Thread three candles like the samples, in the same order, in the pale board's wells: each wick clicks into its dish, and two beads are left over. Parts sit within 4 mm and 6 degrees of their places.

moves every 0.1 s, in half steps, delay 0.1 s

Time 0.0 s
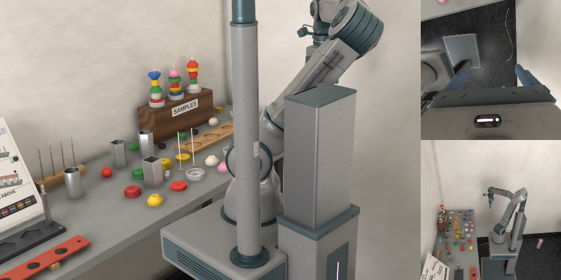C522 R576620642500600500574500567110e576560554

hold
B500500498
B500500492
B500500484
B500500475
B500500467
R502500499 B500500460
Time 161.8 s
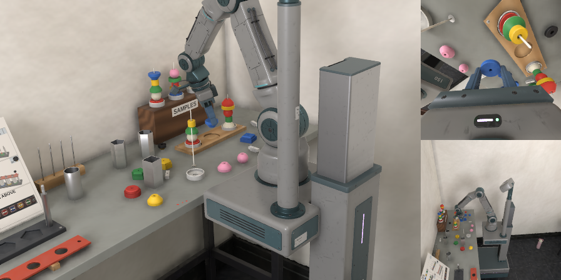C522 R491663691526596506478500598043e513547632

R413438525
R409452527
R423466522
R441476518
R460484511
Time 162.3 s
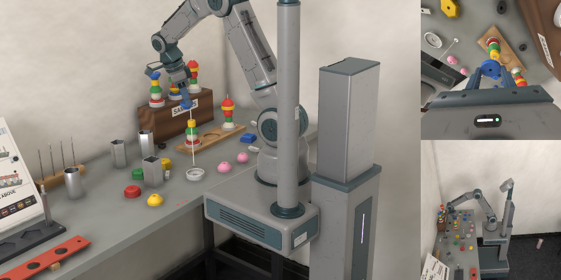C522 R471648697526596505478500598044e507550634

R475490508
R484496505
R490496503
hold
hold
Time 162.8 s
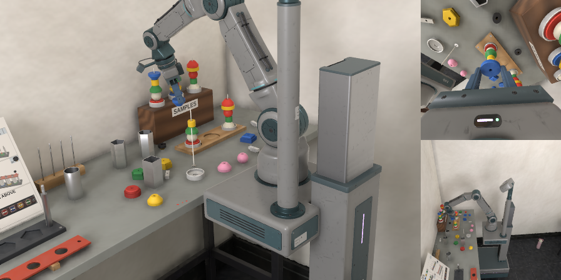C522 R464645699526596505478500598044e503552636

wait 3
R514502504e503498494
R529504506e508494493
R539504507
R537506508
R532508507
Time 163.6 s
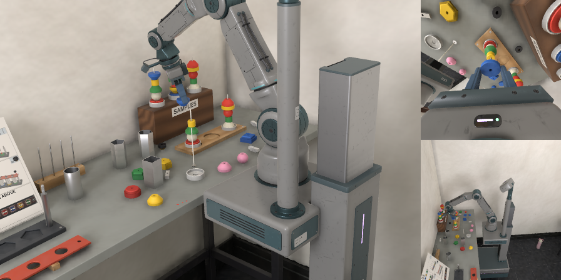C522 R469645700526596506478500598044e505551635

R522508506
R511512503
R503518501
R500522500
R500524500
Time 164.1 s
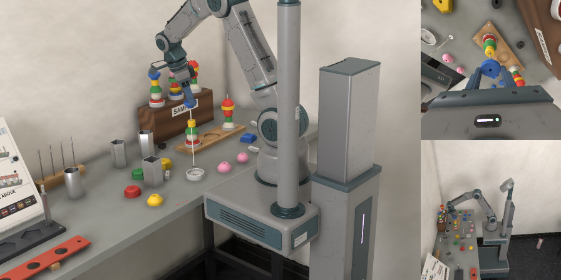C522 R473649701526596505478500598044e506551636

R502532499
R500540500
R500540500
R500532500
R500520500
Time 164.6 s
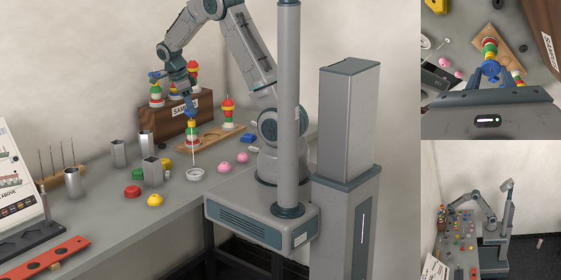C522 R473657701526596505478500598044e503553638

R500510500501500502515
R500504500
R500500500500500500500
R500500500
hold
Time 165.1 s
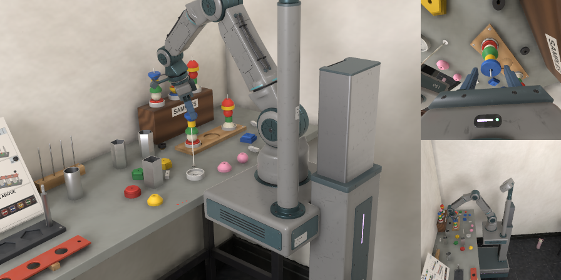C522 R473660701526596506478500598059e502554639

hold
hold
R497480499
R495462499
R492458493
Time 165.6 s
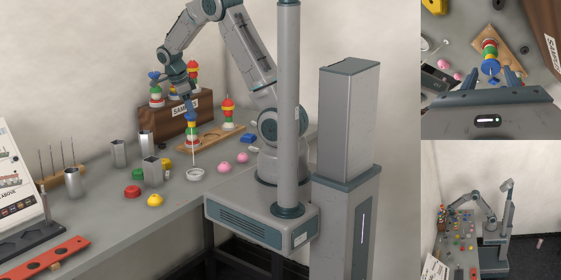C522 R473658701526596506478500598059e503554639

R486470485
R474490467500502500500
R459510445500506500500
R447528429500506500500
R442538420500506500500
